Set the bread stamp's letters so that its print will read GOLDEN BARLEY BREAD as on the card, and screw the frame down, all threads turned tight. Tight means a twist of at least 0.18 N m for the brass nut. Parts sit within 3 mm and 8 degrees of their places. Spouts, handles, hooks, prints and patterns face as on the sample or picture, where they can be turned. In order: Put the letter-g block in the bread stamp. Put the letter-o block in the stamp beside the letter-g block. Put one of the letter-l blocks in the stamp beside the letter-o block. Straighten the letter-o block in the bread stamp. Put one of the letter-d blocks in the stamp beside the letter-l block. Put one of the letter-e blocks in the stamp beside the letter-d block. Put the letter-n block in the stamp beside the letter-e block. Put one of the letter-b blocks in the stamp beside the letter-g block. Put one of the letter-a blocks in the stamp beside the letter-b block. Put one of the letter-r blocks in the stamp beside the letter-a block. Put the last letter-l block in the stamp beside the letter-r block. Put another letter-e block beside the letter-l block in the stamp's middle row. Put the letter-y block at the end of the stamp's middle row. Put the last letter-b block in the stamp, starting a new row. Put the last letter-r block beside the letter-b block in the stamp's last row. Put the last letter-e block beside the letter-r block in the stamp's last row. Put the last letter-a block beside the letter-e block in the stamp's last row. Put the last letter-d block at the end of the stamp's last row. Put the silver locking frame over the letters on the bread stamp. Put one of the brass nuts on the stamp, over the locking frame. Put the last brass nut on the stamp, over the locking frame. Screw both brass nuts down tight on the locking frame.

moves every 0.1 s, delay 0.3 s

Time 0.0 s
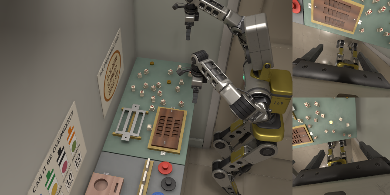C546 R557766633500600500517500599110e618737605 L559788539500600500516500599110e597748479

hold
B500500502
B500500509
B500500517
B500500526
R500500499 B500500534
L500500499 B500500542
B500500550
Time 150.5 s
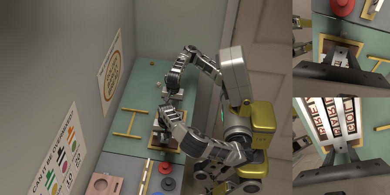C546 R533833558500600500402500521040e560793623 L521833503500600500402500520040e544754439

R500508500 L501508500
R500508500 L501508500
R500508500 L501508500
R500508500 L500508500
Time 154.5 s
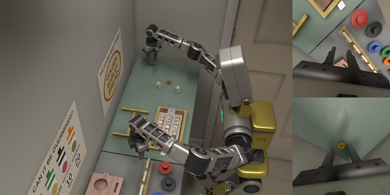C546 R507838665500600500417500444043e569795630 L492818471500600500541500409035e546760424

R500518500
R500518500
R500512500
R500506500
R499503500500500501460
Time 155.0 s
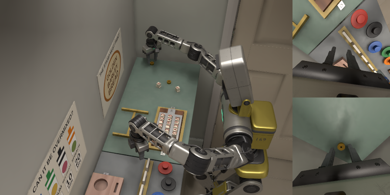C546 R507843665500600500417500444043e570798631 L492818471500600500541500409035e546760424

R499501500500500500460
R500500500500500500463
hold
R501499500
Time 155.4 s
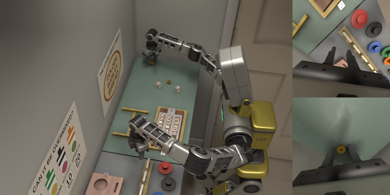C546 R507846665500600500417500444025e570799631 L492818471500600500541500409035e546760424

R500491500
R500482499
R501477493
R502476485500498500500
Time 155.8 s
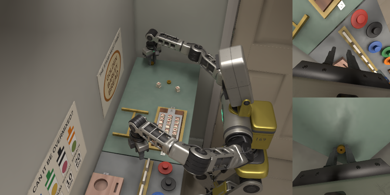C546 R507845665500600500417500444024e570798631 L492818471500600500541500409035e546760424

R504476472500496500500e514491509
R506478459500495499500
R507484448500494499500
R507491441499493500500
